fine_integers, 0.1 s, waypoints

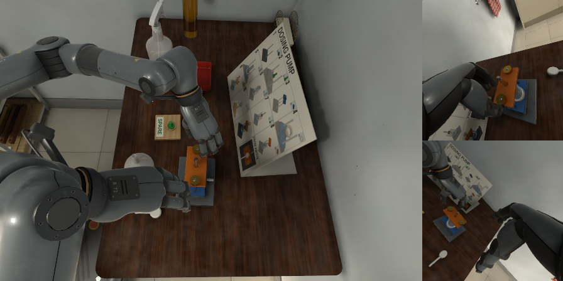R 505 -78 379, 0 0 -100, 100 0 0, 96, tips 17 -13 122, 29 106 123, 6 107 125, -18 107 121. L 639 92 192, -1 0 -100, -38 92 0, 44, tips 16 -17 124, 26 -77 124, 6 -77 124, -15 -77 121. Camera 555 -217 844, 17 42 -89, 96 -27 5
50482,-7798,37926,-22207,-22219,15,9600,1686,-1269,12194,2906,10595,12350,560,10698,12462,-1797,10678,12109,63914,9175,19185,6104,-30735,-48,4397,1645,-1655,12369,2632,-7727,12430,560,-7678,12413,-1528,-7709,12130

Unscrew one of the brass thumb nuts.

50480,-7847,37908,-22115,-22314,14,9600,1682,-1267,12194,2905,10594,12350,560,10698,12462,-1797,10677,12109,63867,9213,18365,5971,-30777,-64,4404,1652,-1622,12372,2624,-7748,12432,560,-7588,12354,-1571,-7685,12128
